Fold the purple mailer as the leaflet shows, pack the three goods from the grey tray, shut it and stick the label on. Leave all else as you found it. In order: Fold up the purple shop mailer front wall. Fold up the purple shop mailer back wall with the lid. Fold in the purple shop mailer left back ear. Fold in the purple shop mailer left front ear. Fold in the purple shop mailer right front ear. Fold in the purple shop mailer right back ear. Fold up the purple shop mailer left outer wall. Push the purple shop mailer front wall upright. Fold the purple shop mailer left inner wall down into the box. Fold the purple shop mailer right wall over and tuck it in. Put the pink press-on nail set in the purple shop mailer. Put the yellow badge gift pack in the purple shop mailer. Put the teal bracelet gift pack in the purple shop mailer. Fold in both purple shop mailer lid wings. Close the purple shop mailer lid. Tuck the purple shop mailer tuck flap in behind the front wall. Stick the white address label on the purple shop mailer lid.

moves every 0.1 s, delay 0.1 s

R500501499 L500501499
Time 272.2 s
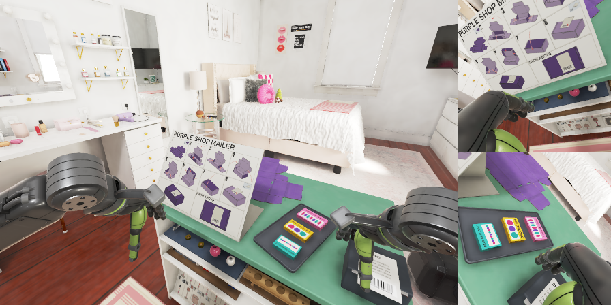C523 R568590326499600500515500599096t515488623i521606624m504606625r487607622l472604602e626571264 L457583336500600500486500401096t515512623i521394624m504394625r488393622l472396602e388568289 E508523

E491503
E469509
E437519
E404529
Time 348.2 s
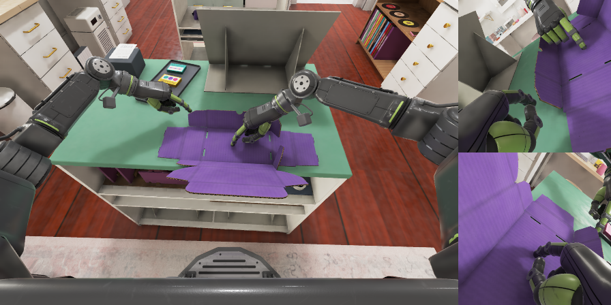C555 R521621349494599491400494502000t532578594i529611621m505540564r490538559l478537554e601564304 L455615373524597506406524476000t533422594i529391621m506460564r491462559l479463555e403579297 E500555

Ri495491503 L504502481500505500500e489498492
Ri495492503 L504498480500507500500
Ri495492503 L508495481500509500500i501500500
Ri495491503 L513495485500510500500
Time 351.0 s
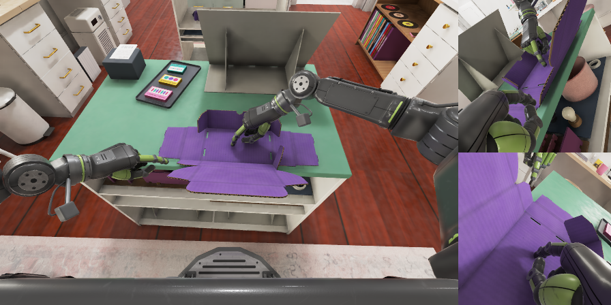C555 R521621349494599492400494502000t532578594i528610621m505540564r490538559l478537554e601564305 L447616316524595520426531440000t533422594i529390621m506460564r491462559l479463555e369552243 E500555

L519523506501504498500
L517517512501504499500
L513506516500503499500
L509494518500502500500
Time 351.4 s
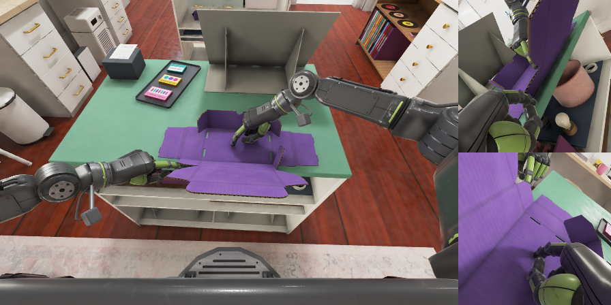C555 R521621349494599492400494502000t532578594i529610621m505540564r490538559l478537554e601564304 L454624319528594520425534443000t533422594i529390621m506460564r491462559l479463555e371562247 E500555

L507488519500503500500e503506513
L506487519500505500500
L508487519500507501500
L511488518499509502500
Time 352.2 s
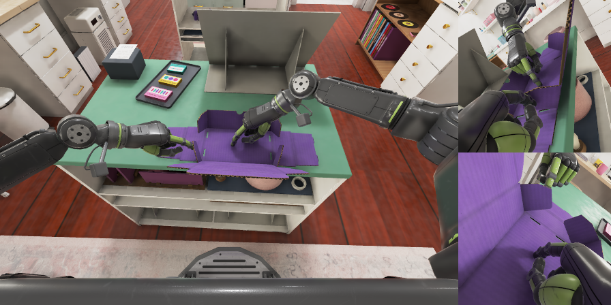C555 R521621349494599492400494502000t532578594i529610621m505540564r490538559l478537554e601564304 L463613333527596511412529463000t533422594i528392622m506460564r491462559l479463555e377575264 E500555

L523500506499514505500
L523503501499513505500
L522508496499511504500i501498499
L506509495499507502500
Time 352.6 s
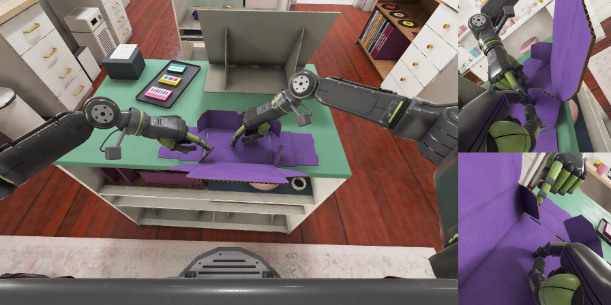C555 R521621349494599492400494502000t532578594i529610621m505540564r490538559l478537554e601564304 L473613334522597505404523481000t533422594i528390621m506460564r491462559l479463555e385580276 E500555

L479505497500501499500
L462502503500498498500
L461500511500498498500
L468499522i500501501
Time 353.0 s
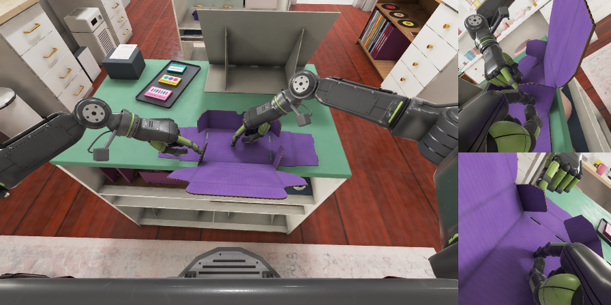C555 R521621349494599492400494502000t532578594i529610621m505540564r490538559l478537554e601564304 L464615334523597504404523483000t533422594i529389620m506460564r491462559l479463555e384580274 E500555

L476497531
L484488531500502502500i500502501
L492476525500505506500
L498464517499508509500e512479531
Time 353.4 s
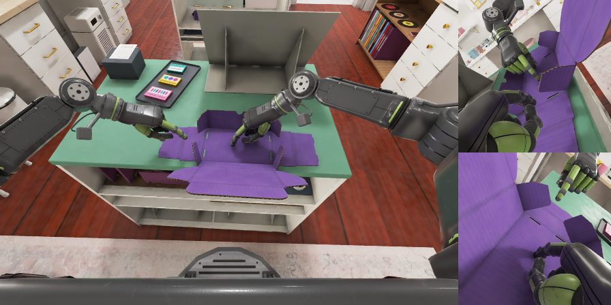C555 R521621349494599492400494502000t532578594i529610621m505540564r490538559l478537554e601564304 L454610345522597504404522485000t533422594i529390622m506460564r491462559l479463555e385579277 E500555

L502455511499510511500
L503462506499509509500
L502482502
hold
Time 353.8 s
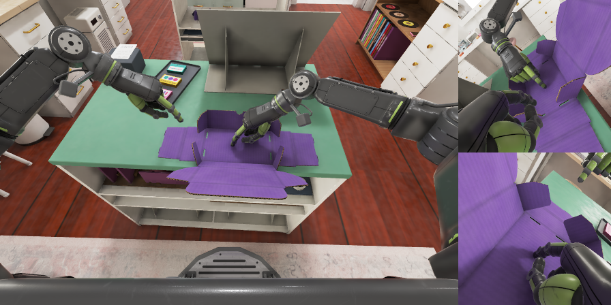C555 R521621349494599492400494502000t532578594i529610621m505540564r490538559l478537554e601564304 L454594349510600500401510497000t533422594i529391622m506460564r491462559l479463555e391570289 E500555

Ri495487504
hold
L500501501500500501500
hold
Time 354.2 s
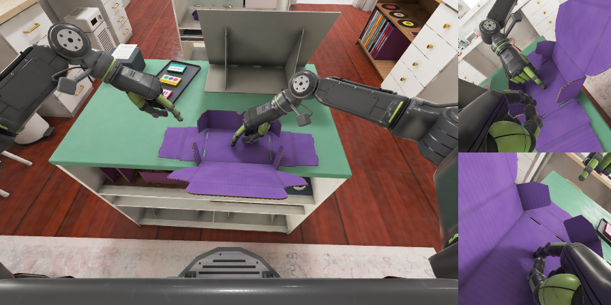C555 R521621349494599492400494502000t532578594i529610621m505540564r490538559l478537554e601564304 L454594349509600500400509497000t533422594i529391622m506460564r491462559l479463555e391570290 E500555

L501501500500500500500t500507508i499500500m500501504
Lt497529524i497501501m499499523r500499501
Lt491556531i496503502m499474552r500499503l500500501
Lt485577521i496504503m501441555l500499503
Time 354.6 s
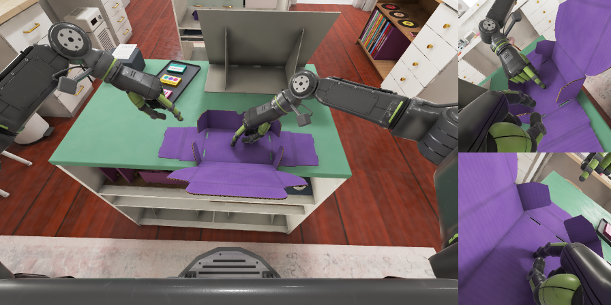C555 R521621349494599492400494502000t532578594i529610621m505540564r490538559l478537554e601564304 L454594349509600500400509497000t532437611i527391622m505462579r491462560l479463555e391569290 E500555

Lt487558508m501443535r499498505l501500503
Lt490537497m501462509l501499504
Lt495516496i499500500m501481500r500499504l500499503
Ll500499501
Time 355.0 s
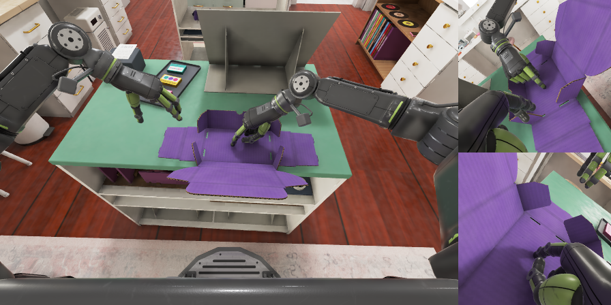C555 R521621349494599492400494502000t532578594i529610621m505540564r490538559l478537554e601564304 L454594349509600500400509497093t516506625i524395624m506402626r490460565l479462559e391569290 E500555

Lr500500501l500499500
hold
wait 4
R502494498 Lt500489501i500510501m500507499
R504475498e502475503 Lt500484501i500516501m500512499
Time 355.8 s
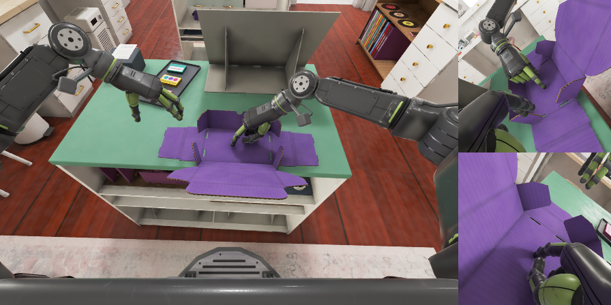C555 R521621349494599492400494502000t532578594i529610621m505540564r490538559l478537554e601564304 L454594349509600500400509497096t515512623i523394624m507394626r490460566l478461559e391569290 E500555

R511462498502502496500i498490502 L500501500t500486501i500514501m500511500
R520459496503503499500i503506498 Lt500488500i500512500m500513500
R530463494504504501500i504510497 Lt500487500i500512500m500513500
R536468494505504502500i504511497 L502500497501500500500t500487500i500511500m500512500
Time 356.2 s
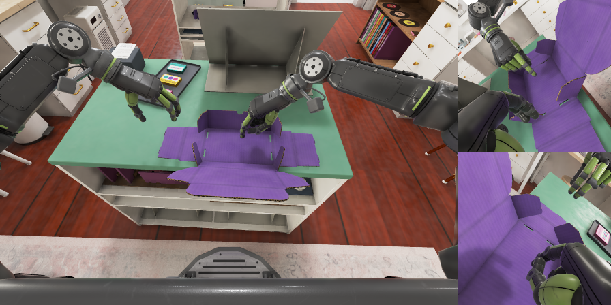C555 R528605347497600494400498505000t532578594i526601624m505540564r490538559l478537554e610554299 L454594348509600500400509497067t515493625i523413626m507410625r490460566l478461559e391569289 E500555

R540476495504505503500i502507498 L506501492503499501500t500489500i500512500m500512500
R542483495503507505500e529493469 L511502486506498501500t500491500i500511500m500512500
R545492495503509507500 L514503483507497501500t500493500i500505500m500511500
R548500494503510508500 L515502482507497501500t500498500i500504500m500505500
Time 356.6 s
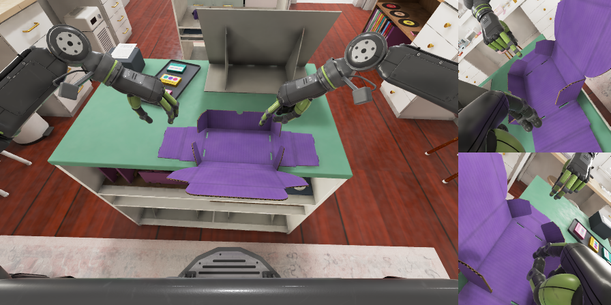C555 R543596346493600500401493512000t532578594i529610622m505540564r490538559l478537554e619551288 L456594346508600505400508496041t515481625i523427626m507424625r490460566l478461559e389570287 E500555

R549505494502511508500 L515501482508497501500t500501500i500501500m499500500
R549507495501511508500 L514502483508497501500t500493498i500506499m500503499r500500499
R548510496502510508500 L514502483507498501500t500499500i500501500m500501500r500499500
R546514496503510509500 L514503483507498501500t501492498i500504499m500504499r500500499l500500499
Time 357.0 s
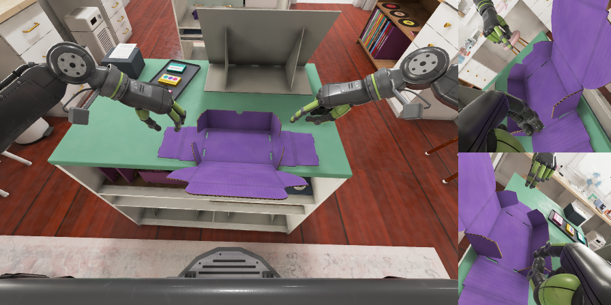C555 R564596344481598506406480528000t532578594i529610621m505540564r490538559l478537554e630554271 L463594339505598517401507492033t515477624i523431625m506429625r490460566l478461559e385570282 E500555

R543521497503510510500 L514503483507497501500t500502501i500498501m500500501r500500501l501500500
R539528498504509510500 L513502482507497501500i500498500
R537533499505509510500 L513502483507497501500e496496496
R534532500505508509500 L514503483507498501500
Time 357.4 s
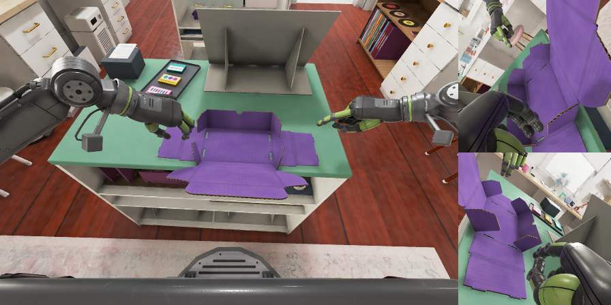C555 R582604344468594515415465539000t532578594i529610621m505540564r490538559l478537554e635556258 L469594332503596527401506489029t515475624i523431626m506431625r490460566l479461559e384570280 E500555

R521521500503505505500 L514503483508498501500
L514503483507497501500
L513502483507497501500
R499500499 L512502484507498501500
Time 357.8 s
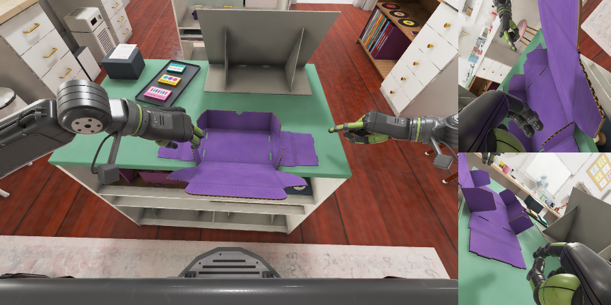C555 R591614344461590522422456544000t532578594i529610621m505540564r490538559l478537554e635558255 L475595326499593538401505486031t515476625i523430625m506430626r490460567l479461559e384571280 E500555

R500501499500500500500 L507502490504499501500
hold
L500501500
hold
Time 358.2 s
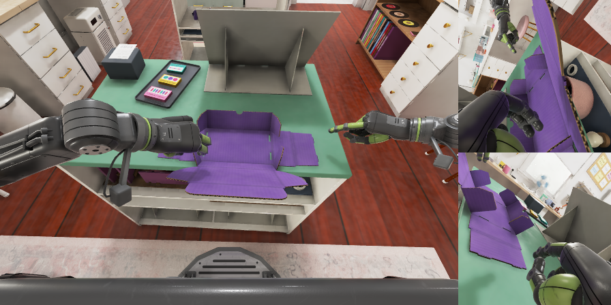C555 R592614344462590522422456544000t532578594i529610621m505540564r490538559l478537554e635558255 L479596322497590543401505484031t515476625i523430625m506430626r490460567l479461559e386573281 E500555

hold
R499500500
L499506503
L499515510
